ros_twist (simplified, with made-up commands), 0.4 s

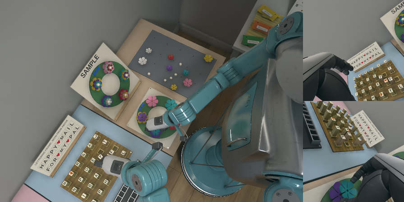R 409 51 54, 0 0 -100, 97 26 0, 23, tips 15 20 124, 16 72 125, 6 43 71. L 473 250 303, 0 0 -100, -100 0 0, 96, tips 15 12 123, 21 -106 124, 4 -106 125. Base. Camera 344 286 1092, 11 -33 -94, -97 -25 -2

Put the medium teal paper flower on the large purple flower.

right_twist: {linear: {x: -0.001, y: 0.000, z: -0.021}, angular: {x: 0.00, y: 0.00, z: 0.00}}
right_gripper: {position: 0.019}
right_thumb: {thumb_x: 0.000, thumb_y: 0.000, thumb_z: 0.000}
right_index: {index_x: 0.000, index_y: 0.000, index_z: 0.000}
right_middle: {middle_x: 0.000, middle_y: 0.000, middle_z: 0.000}
left_twist: {linear: {x: 0.000, y: 0.000, z: 0.000}, angular: {x: 0.00, y: 0.00, z: 0.00}}
left_gripper: {position: 0.096}
left_thumb: {thumb_x: 0.000, thumb_y: 0.000, thumb_z: 0.000}
left_index: {index_x: 0.000, index_y: 0.000, index_z: 0.000}
left_middle: {middle_x: 0.000, middle_y: 0.000, middle_z: 0.000}
cmd_vel: {linear: {x: 0.000, y: 0.000}, angular: {z: 0.000}}
